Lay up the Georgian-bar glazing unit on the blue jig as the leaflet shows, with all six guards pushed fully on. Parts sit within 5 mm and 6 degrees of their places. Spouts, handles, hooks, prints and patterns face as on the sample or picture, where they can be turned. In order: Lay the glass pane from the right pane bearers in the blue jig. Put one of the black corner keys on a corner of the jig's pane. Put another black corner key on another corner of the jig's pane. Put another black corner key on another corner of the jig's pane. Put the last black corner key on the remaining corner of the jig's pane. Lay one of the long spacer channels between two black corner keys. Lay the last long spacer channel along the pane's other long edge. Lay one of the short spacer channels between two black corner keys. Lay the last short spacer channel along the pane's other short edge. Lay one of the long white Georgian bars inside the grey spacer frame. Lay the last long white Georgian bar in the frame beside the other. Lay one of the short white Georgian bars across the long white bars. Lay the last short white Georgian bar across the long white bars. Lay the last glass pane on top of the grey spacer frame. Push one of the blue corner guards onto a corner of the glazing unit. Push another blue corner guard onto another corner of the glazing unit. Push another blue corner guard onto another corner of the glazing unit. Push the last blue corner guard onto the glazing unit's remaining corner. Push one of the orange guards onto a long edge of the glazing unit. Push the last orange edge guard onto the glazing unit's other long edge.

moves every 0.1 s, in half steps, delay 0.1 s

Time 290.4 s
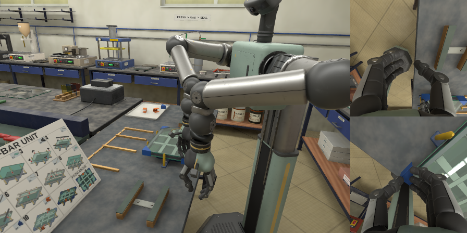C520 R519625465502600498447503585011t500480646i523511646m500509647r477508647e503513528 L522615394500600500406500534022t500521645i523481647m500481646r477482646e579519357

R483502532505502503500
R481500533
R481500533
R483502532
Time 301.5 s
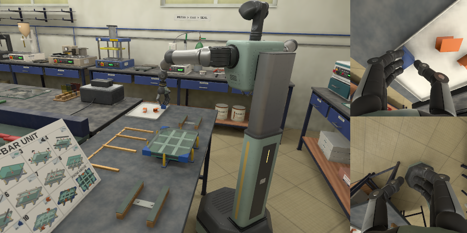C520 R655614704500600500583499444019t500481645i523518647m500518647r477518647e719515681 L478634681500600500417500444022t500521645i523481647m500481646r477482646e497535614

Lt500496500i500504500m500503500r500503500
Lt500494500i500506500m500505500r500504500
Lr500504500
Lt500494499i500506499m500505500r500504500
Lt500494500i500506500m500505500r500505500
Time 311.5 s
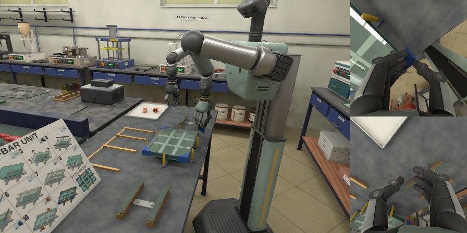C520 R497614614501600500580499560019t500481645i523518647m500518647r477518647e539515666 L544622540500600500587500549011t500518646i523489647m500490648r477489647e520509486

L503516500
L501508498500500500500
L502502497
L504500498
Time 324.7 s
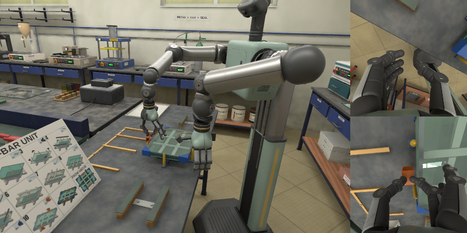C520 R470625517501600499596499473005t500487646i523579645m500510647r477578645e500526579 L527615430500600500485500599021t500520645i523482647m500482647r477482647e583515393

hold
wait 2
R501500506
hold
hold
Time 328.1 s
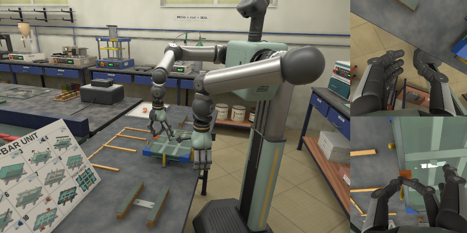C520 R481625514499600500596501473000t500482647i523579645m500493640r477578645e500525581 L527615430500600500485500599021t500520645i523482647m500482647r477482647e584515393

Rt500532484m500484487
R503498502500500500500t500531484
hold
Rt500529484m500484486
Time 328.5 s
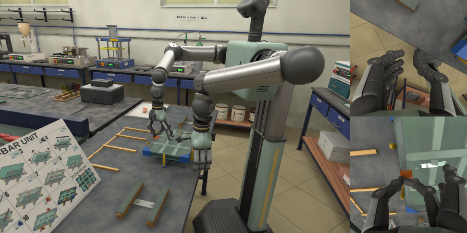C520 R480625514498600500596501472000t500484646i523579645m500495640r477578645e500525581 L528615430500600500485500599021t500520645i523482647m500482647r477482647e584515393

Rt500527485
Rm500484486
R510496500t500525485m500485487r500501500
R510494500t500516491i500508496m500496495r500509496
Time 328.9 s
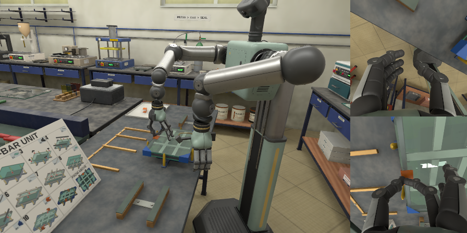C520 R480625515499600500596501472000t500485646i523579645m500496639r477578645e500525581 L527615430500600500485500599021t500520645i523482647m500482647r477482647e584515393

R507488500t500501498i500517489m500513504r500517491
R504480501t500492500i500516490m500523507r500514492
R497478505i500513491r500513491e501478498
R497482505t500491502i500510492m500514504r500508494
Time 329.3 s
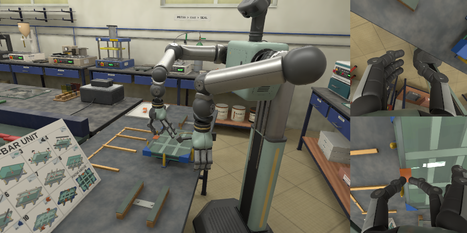C520 R481622514499600499596500473015t500482644i523596635m500515645r477595636e500523581 L528615429500600500485500599021t500520645i523482647m500482647r477482647e584515393

R498484503t500496501i500507494r500507494
Rm500501501r500505496
Rt500501500
R503498502
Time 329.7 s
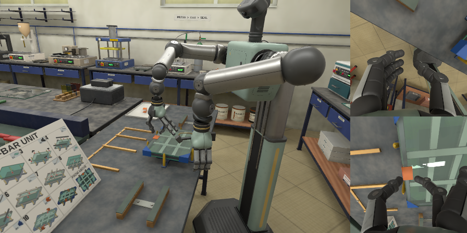C520 R480620514500600500596500473024t500478645i523602629m500520647r477601630e500521581 L527615430500600500485500599021t500520645i523482647m500482647r477482647e583516393

Rm500498500
R503498507500502500500t500501500
R499496519500510500500t500501500
R492494539499520502500t500501500e498486528
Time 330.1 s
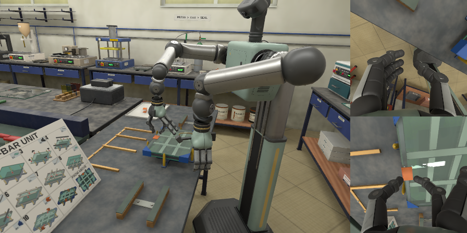C520 R480620516500600500595500470021t500479645i523602629m500518647r477602629e500521582 L527615429500600500485500599021t500520645i523482647m500482647r477482647e583516393

R486492566499536502500t500501500e497480549
R481490589500552500500t500502500m500499500e497490574
R475492612498564499500t500501500e500506593
R472494620498570499500e507508605
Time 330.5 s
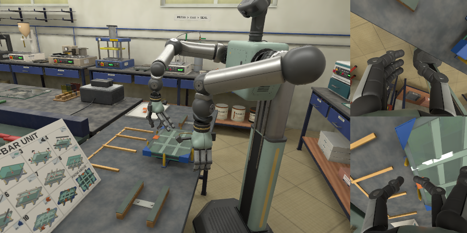C520 R476618530499600500582500443019t500481645i523602629m500518647r477602629e499518593 L527615430500600500485500599021t500520645i523482647m500482647r477482647e583515393

R471496629500574500500e513506602
R473496625500572500500e519490587
R473498625500574500500e525490586
R472500622500574500500e527502580
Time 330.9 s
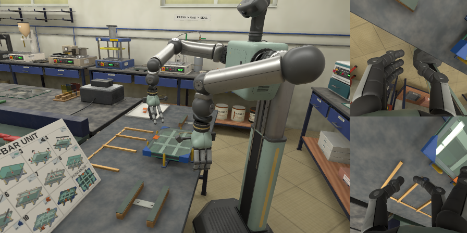C520 R468618561499600499533499406018t500481645i523602629m500517647r477602629e504518621 L527615430500600500485500599021t500520645i523482647m500482647r477482647e583515393

R470502626501574498500
R469504627500574500500
R473506625500572500500
R473508625500574500500
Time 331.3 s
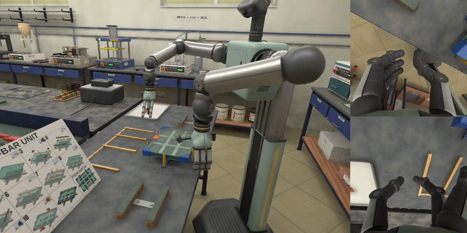C520 R462619588499600499477499403018t500481645i523602629m500517647r477602629e511521637 L527615430500600500485500599021t500520645i523482647m500482647r477482647e583515393

R471508624500574500500e528510544
R471510624502574501500
R472510620502572501500
R471512624500574500500
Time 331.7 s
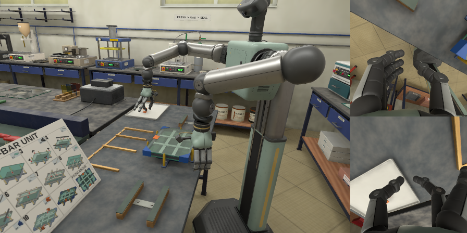C520 R455621615499600499428499430018t500481645i523602629m500517647r477602629e517524647 L527615430500600500485500599021t500520645i523482647m500482647r477482647e583515393

R471514621500570500500
R472516622502572501500
R473518618502570501500e488520489
R476520608502564501500e481520475
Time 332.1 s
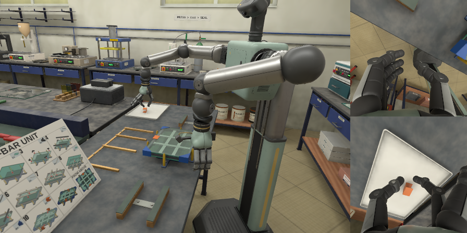C520 R449624639499600499404499471018t500481645i523602629m500517647r477602629e519527649 L527615430500600500485500599021t500520645i523482647m500482647r477482647e583515393

R480518584502550501500
R487518560502536501500
R494512533502520501500
R500506514502508501500
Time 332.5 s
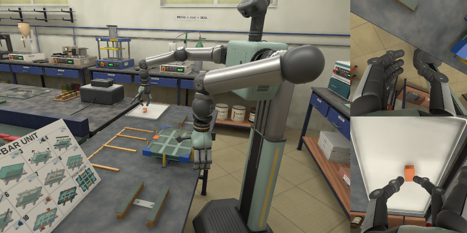C520 R444629656499600499400499506018t500481645i523602629m500517647r477602629e514533642 L527615430500600500485500599021t500520645i523482647m500482647r477482647e583515393

hold
R503498500
hold
hold
R503498500
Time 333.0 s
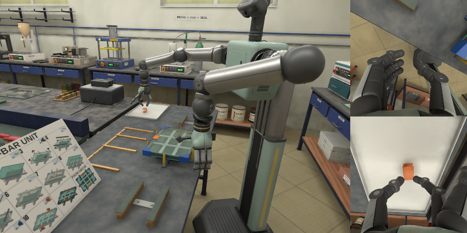C520 R444630656499600500400499507018t500481645i523602629m500517647r477602629e514534642 L527615430500600500485500599021t500520645i523482647m500482647r477482647e583515393

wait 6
R504498498
R505498496
hold
hold
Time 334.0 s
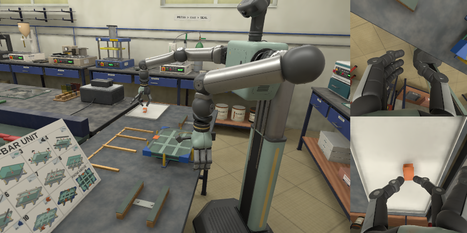C520 R444630656499600500400499507018t500481645i523602629m500517647r477602629e514533642 L527615430500600500485500599021t500520645i523482647m500482647r477482647e583515393

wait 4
R503500500
R503502500
R501504498498502499500
R501508498
R503514500
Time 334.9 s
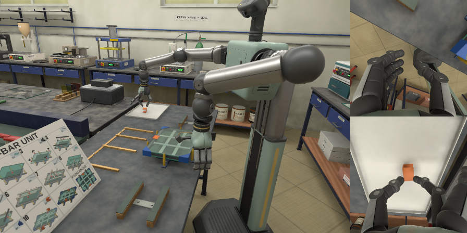C520 R444631656499600499400500508018t500481645i523602629m500517647r477602629e513535640 L527615430500600500485500599021t500520645i523482647m500482647r477482647e583515393

R504516501
R504512501
R504508498t500502500m500498500
R504504498t500505500m500495500
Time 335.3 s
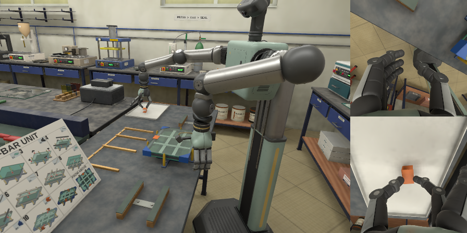C520 R444634656500600499400500508018t500481645i523602629m500517647r477602629e512537639 L527615430500600500485500599021t500520645i523482647m500482647r477482647e583515393

Rt500505500
Rt500506500m500495500
Rt500506500m500494500
Rt500506500m500494500
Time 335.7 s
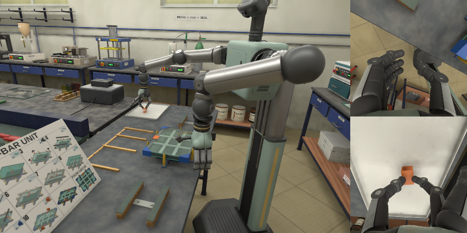C520 R444634656500600499400500508010t500485645i523602629m500514647r477602629e512537639 L527615430500600500485500599021t500520645i523482647m500482647r477482647e583515393

Rt500500499m500494500
Rm500493499
Rt500502499m500494499
Rt500513495i500498502m500485492r500498501
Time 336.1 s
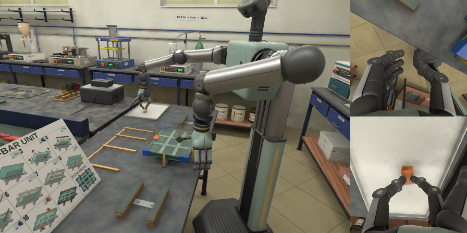C520 R444634656499600499400499508007t500485646i523602629m500510648r477602629e512537639 L527615430500600500485500599021t500520645i523482647m500482647r477482647e583515393

Rt500523490i500494505m500473484r500495504
Rt500529485m500463475r500494505
Ri500494505r500494505
R503498500i500494505r500494505
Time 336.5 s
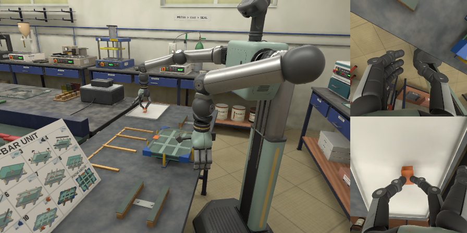C520 R444634656500600499400500508006t500486646i523598633m500510647r477598633e512537639 L527615430500600500485500599021t500520645i523482647m500482647r477482647e583515393

R504494498500498500500i500493505r500493505
R511486488500488500500i500493505r500493504
R519480477500474500500i500493504r500493504
R529478459500454500500i500493504r500493504
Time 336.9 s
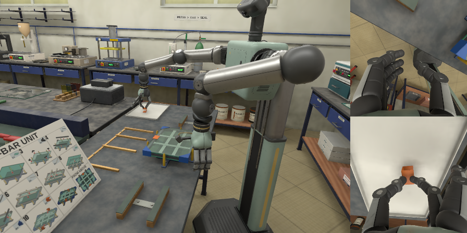C520 R445633654500600499400500501005t500487645i523590639m500510647r477589639e515534643 L527615430500600500485500599021t500520645i523482647m500482647r477482647e583515393

R537478440499438502500i500494503r500493504
R544480428499424502500i500494503r500493504
R547484423500414500500e523470523
R549486420498412499500i500495502r500496502
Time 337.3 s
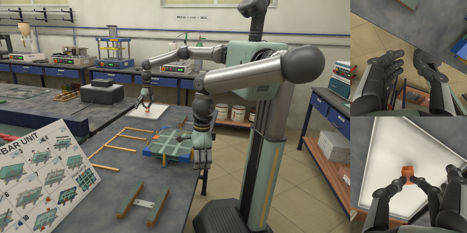C520 R452629641499600499412499453005t500487645i523582643m500510647r477581644e522527652 L528615430500600500485500599021t500520645i523482647m500482647r477482647e583515393

R546486420498412499500
R548486421500412500500
R548486419500412500500
R548484419498412499500e495480494
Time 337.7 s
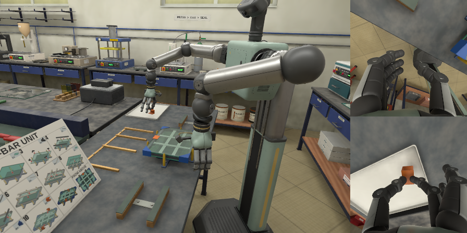C520 R461626626499600499453499412005t500487645i523578645m500510647r477579645e524525654 L527615430500600500485500599021t500520645i523482647m500482647r477482647e583515393

R548484421498412499500e491478489
R547486423500412500500e489482488
R548486419500410500500e484482481
R546486420500414500500
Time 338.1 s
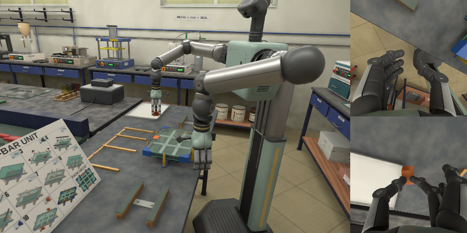C520 R473623606499600500527500404005t500487645i523578645m500510647r477578645e522519652 L527615430500600500485500599021t500520645i523482647m500482647r477482647e583515393

R546486420500412500500
R545486422498412499500
R546484420498412499500e472480460
R547486423500414500500e469478454
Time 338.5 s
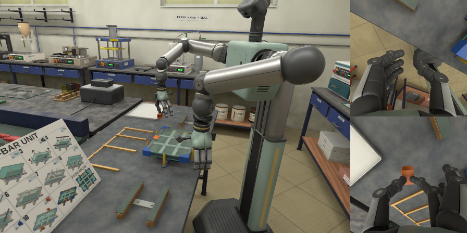C520 R481620591499600499576500435005t500487645i523578645m500510647r477578645e518517647 L527615430500600500485500599021t500520645i523482647m500482647r477482647e583515393

R548486421500412500500e468480448
R547486423500412500500e469482446
R545486422500412500500e468484438
R545486422500412500500e470480435
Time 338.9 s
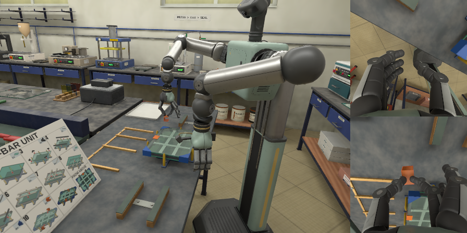C520 R492618573499600500600501496005t500487645i523578645m500510647r477578645e512512636 L527615430500600500485500599021t500520645i523482647m500482647r477482647e583515393

R547486423498412499500e474482430
R547486423500414500500e475480428
R548486421499412502500e477484418
R548488421500410500500e480484417
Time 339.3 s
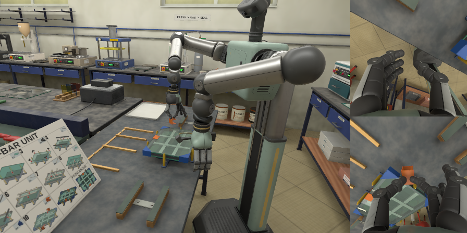C520 R503615554499600500576501566005t500487645i523578645m500510647r477578645e505507617 L527615430500600500485500599021t500520645i523482647m500482647r477482647e583515393

R548490421500412500500e485484414
R547492423500412500500e490486410
R547494423500412500500e495486411
R545496422500410500500
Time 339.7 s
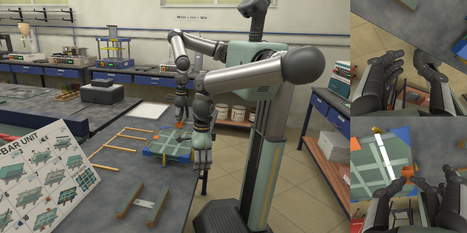C520 R512613539499600500527500596005t500487645i523578645m500510647r477578645e502504602 L527615430500600500485500599021t500520645i523482647m500482647r477482647e583515393

R546498425500412500500
R547498423500412500500
R547496423500412500500
R546498425500414500500
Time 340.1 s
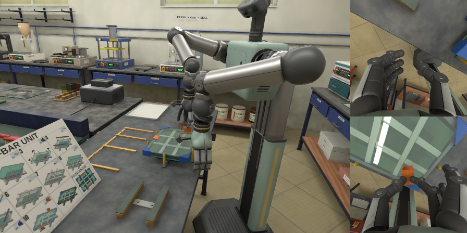C520 R522613521499600500460499592005t500487645i523578645m500510647r477578645e503502581 L527615430500600500485500599021t500520645i523482647m500482647r477482647e583515393

R546502425500414500500e528490412
R541514436500424500500e528500419
R534526445497436500500e525512430
R524536463497456500500
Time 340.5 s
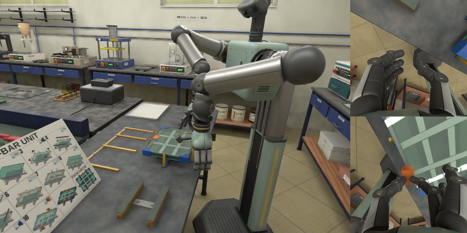C520 R531614505499600500414499550005t500487645i523578645m500510647r477578645e509501562 L528615429500600500485500599021t500520645i523482647m500482647r477482647e583515393

R515542479500472500500
R509538491500484500500
R504528498
R503516502500498500500
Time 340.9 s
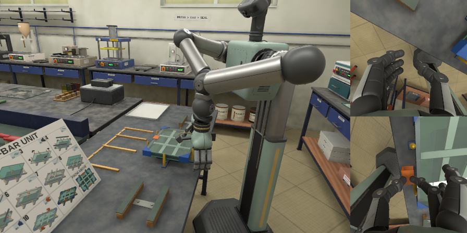C520 R535623498499600500404499527005t500487645i523578645m500510647r477578645e512507553 L527615430500600500485500599021t500520645i523482647m500482647r477482647e583515393

R503508502
hold
hold
hold
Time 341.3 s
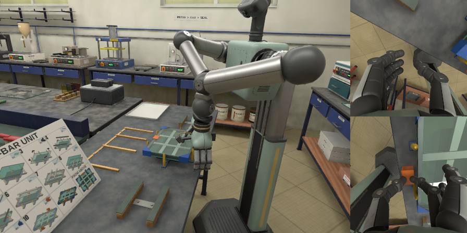C520 R535625498499600500404499527005t500487645i523578645m500510647r477578645e512507552 L527615430500600500485500599021t500520645i523482647m500482647r477482647e583515393

hold
R500500503
R499500504
hold
hold
R502498504
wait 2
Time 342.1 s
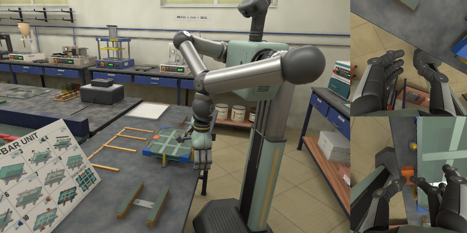C520 R535625499499600500404499527005t500487645i523578645m500510647r477578645e512507552 L527615430500600500485500599021t500520645i523482647m500482647r477482647e583515393

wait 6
R500498503499500502500
hold
R499500504
R498500506499500502500
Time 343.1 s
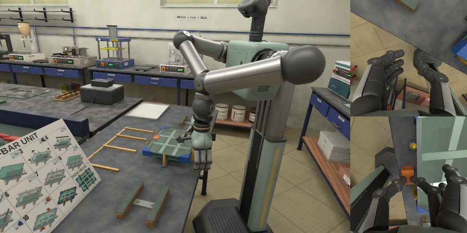C520 R534625499498600500404498527005t500487645i523578645m500510647r477578645e511507553 L527615430500600500485500599021t500520645i523482647m500482647r477482647e583515393

R497500508
R494498508
R491498506
R489498505
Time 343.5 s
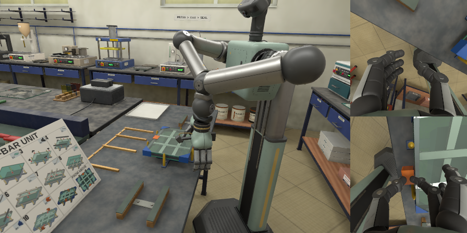C520 R533626500497600499404498527005t500487645i523578645m500510647r477578645e511507554 L527615430500600500485500599021t500520645i523482647m500482647r477482647e583515393

R488500506
R485500507500500503500
R481498509
R479500509
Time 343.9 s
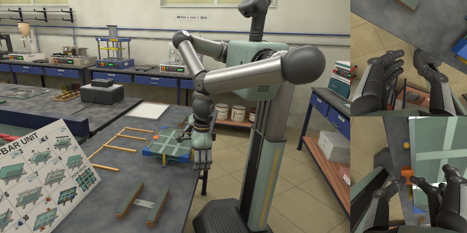C520 R531626500497600499404497527005t500486646i523578645m500509647r477578645e510507555 L528615430500600500485500599021t500520645i523482647m500482647r477482647e583515393

R473500510500500503500
R469500513
R468500514
R469500513
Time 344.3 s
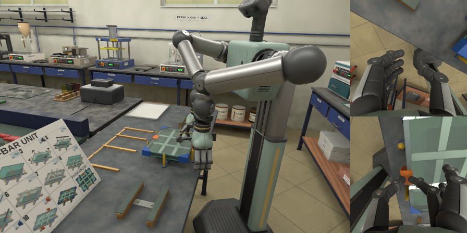C520 R527626501498600499403498526004t500484646i523578645m500506646r477578645e509507557 L528615429500600500485500599021t500520645i523482647m500482647r477482647e583515393

R470500511501502506500
R472502512
R473502510
R472502512
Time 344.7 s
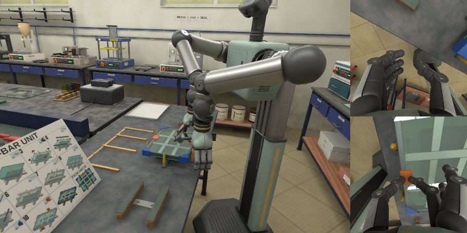C520 R525626502499600499403499526004t500483646i523578645m500505646r477578645e508507559 L528615429500600500485500599021t500520645i523482647m500482647r477482647e583515393

hold
hold
hold
hold
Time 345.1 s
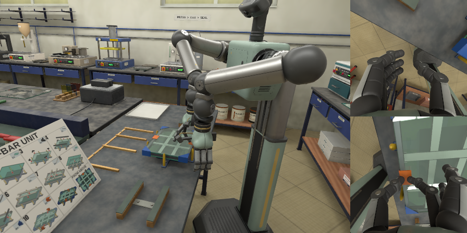C520 R525626502499600498403500526004t500482647i523578645m500504646r477578645e508507560 L528615429500600500485500599021t500520645i523482647m500482647r477482647e582515394

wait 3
R479502509t500530485i500502499m500473480r500502499
R484500508t500519492i500510495m500487491r500511494
R490498508t500506497i500518490m500505498r500519488
R494492508t500501498i500517489m500511500r500515490
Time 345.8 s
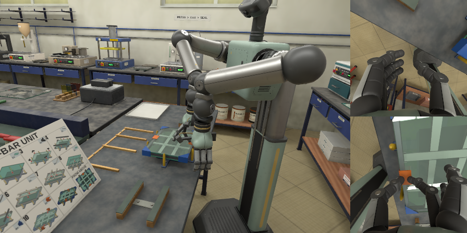C520 R524626502499600499404499526004t500482646i523584642m500503645r477585642e508507559 L528615430500600500485500599021t500520645i523482647m500482647r477482647e582515394

R497482518503504507500i500513491m500515504r500513491
R497474535501510506500t500506498i500509493m500508503r500509493
R493468561499518502500t500501499m500506501
R487466588500526500500t500496500m500507500
